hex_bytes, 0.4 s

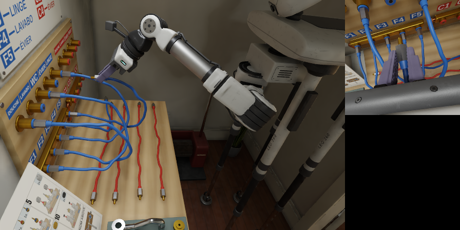R -180 345 627, -68 73 -5, -7 0 100, 16. Camera 709, 7 60 80, 99 -12 0

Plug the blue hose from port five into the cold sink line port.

9817C0AEF8727F479AFFC
